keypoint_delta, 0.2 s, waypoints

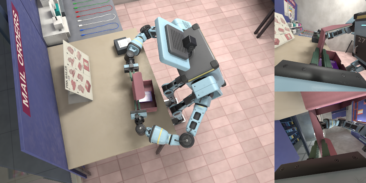R 11 1513 807, 16 -1 -99, 99 0 16, 11. L 38 1514 625, -14 0 99, 99 0 14, 11. Base. Camera 1682, 2 91 42, 100 -3 0

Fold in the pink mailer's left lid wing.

R504500506468500495528500503 L507500492529500505468500495 B500500500
